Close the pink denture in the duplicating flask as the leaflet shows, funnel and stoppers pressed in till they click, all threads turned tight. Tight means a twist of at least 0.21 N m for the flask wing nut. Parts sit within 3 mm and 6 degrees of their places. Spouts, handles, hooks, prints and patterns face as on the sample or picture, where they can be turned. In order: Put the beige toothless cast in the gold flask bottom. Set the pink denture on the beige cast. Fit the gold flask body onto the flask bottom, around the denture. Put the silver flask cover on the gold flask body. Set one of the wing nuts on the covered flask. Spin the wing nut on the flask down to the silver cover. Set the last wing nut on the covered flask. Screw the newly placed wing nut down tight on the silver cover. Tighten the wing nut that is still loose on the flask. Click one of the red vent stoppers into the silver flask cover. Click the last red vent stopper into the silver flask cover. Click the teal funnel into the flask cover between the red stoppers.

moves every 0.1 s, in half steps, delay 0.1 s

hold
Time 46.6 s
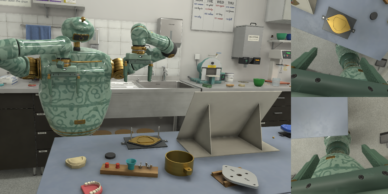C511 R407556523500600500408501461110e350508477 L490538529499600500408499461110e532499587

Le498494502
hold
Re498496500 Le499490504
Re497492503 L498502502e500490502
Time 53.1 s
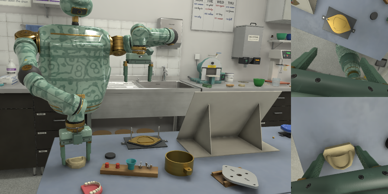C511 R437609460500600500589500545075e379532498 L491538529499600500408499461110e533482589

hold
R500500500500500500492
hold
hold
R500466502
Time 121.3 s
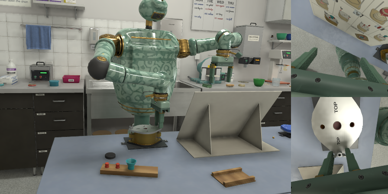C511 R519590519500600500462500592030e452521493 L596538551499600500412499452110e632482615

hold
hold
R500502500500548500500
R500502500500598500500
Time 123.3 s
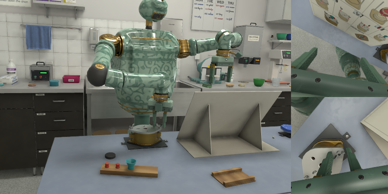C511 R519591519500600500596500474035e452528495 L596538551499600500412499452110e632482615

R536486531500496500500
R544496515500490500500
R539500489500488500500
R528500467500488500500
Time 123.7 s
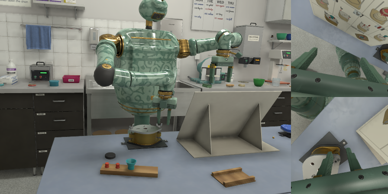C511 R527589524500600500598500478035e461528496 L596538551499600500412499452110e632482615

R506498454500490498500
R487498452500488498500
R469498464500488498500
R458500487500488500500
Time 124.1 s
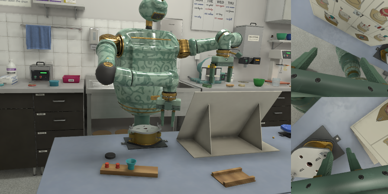C511 R527589515500600500599500486035e457525494 L596538551499600500412499452110e632482615

R458502515498490500500
R466502538498488500500
R487500554500488502500
R509500557500488502500
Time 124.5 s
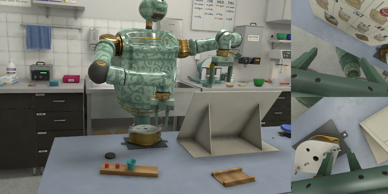C511 R520589519501600499600499495035e453525494 L596538551499600500412499452110e632482615

R530500541500488502500
R541500519500488500500
R539500489500490500500
R529498467500490500500
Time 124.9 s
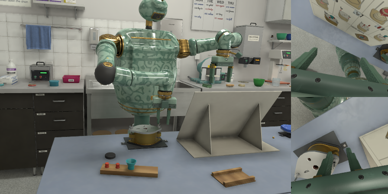C511 R527589525500600499600500503035e462526495 L596538551499600500412499452110e632482615

R511498450500488498500
R492498444500488498500
R473498461500488498500
R458500487500488500500
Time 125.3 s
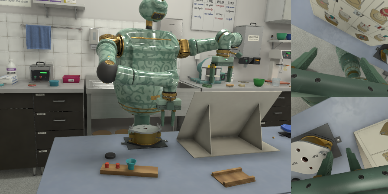C511 R528589516500600500599500512035e458523494 L596538551499600500412499452110e632482615

R456500516500488500500
R463500537500488500500
R481500553500488502500
R502500557500490502500
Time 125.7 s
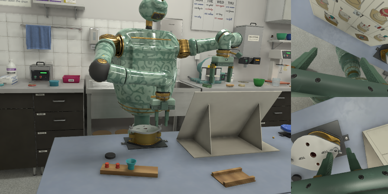C511 R520589520501600500598500520035e454523494 L596538551499600500412499452110e632482615

R525500539500490500500
R539500518500488500500
R541500491500488500500
R536498467500488500500
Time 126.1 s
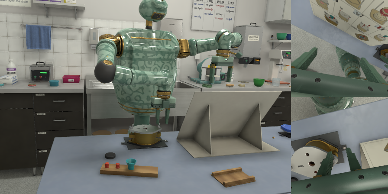C511 R525589527500600500596500527035e460524494 L596538551499600500412499452110e632482615

R517498449500488500500
R496498448500488498500
R474500465500490498500
R458500487498490500500
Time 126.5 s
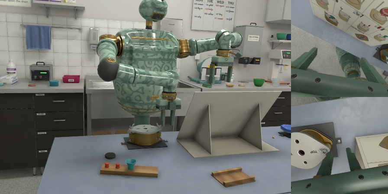C511 R528589519500600500593500536035e461522494 L596538551499600500412499452110e632482615

R454500512498488500500
R457500536500488500500
R475500553500488502500
R498500554500488502500
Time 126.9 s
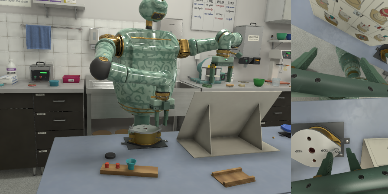C511 R519589521500600500590500544035e454521493 L596538551499600500412499452110e632482615

R523500540500488500500
R539500520500488500500
R543500490500490500500
R538498467500490500500
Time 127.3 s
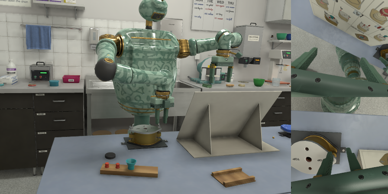C511 R525589528500600499586500552035e462522494 L596538551499600500412499452110e632482615

R520498452500488500500
R501498451500488498500
R474500465500488500500
R458500485500488500500
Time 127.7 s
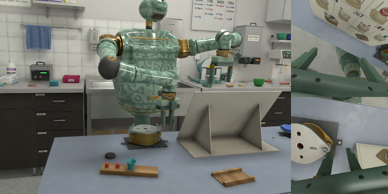C511 R528589519500600500581500559034e460519493 L596538551499600500412499452110e632482615

R454500512500488500500
R460502532500490500500
R475506518
R490510494500498500500
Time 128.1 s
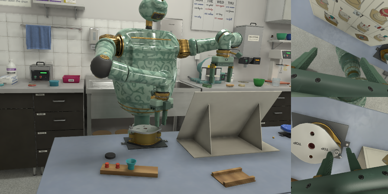C511 R519590522500600500576500565035e454519492 L596538551499600500412499452110e632482615

R499508486
hold
hold
hold
